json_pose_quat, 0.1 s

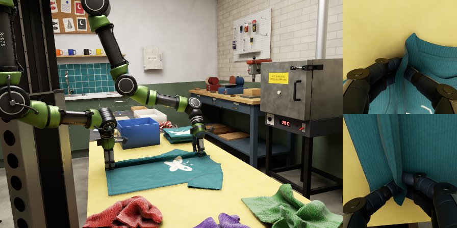R 160 115 817, 0 0 -100, 60 -80 0, 0, tips 0 -6 144, 12 7 145, -12 7 146. L 489 385 818, 0 0 -100, 59 -80 0, 0, tips 0 10 145, 12 -6 147, -12 -7 146. Base. Camera 829 -771 1227, -38 91 -17, 93 38 -4
{"right": {"position": [0.160, 0.115, 0.817], "rotation": [0.002, -0.948, -0.319, 0.000], "gripper": 0.000, "thumb": [0.000, -0.006, 0.144], "index": [0.012, 0.007, 0.145], "middle": [-0.012, 0.007, 0.146]}, "left": {"position": [0.489, 0.385, 0.818], "rotation": [0.001, -0.950, -0.313, -0.002], "gripper": 0.000, "thumb": [0.000, 0.010, 0.145], "index": [0.012, -0.006, 0.147], "middle": [-0.012, -0.007, 0.146]}, "base": [0.000, 0.000, 0.000]}

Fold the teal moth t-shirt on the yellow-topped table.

{"right": {"position": [0.162, 0.111, 0.831], "thumb": [0.000, 0.016, 0.130], "index": [0.012, -0.009, 0.137], "middle": [-0.012, -0.012, 0.137]}, "left": {"position": [0.492, 0.381, 0.830], "rotation": [0.000, -0.950, -0.313, -0.001], "thumb": [0.000, -0.015, 0.130], "index": [0.012, 0.017, 0.135], "middle": [-0.012, 0.013, 0.136]}}
